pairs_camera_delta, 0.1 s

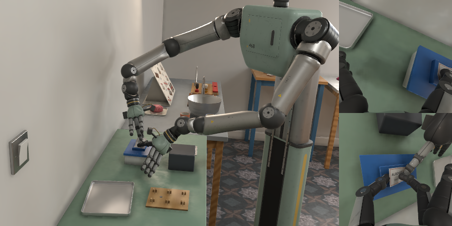R -129 109 1796, 23 95 -19, -9 -17 -98, 17, tips 0 -20 145, 23 102 129, 0 15 146, -23 101 131. L -122 196 1671, -78 62 12, -22 -44 87, 126, tips 0 103 124, 23 -102 129, 0 -102 129, -23 -102 129. Base. Camera 754, 5 -95 -31

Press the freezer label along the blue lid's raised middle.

R: position x=+0 y=-1 z=+5 rotation rx=+0.2 ry=+0.0 rz=+0.0 grip=+1 thumb thumb_x=+0 thumb_y=+0 thumb_z=+1 index index_x=+0 index_y=+0 index_z=+1 middle middle_x=+0 middle_y=+0 middle_z=+0 ring ring_x=+0 ring_y=+3 ring_z=-3 | L: position x=+2 y=+12 z=+1 rotation rx=-3.4 ry=-0.1 rz=-1.9 thumb thumb_x=+0 thumb_y=-6 thumb_z=+4 index index_x=+0 index_y=+0 index_z=+0 middle middle_x=+0 middle_y=+0 middle_z=+0 ring ring_x=+0 ring_y=+0 ring_z=+0 | base forward=+0 left=+0 turn_left=+0.0
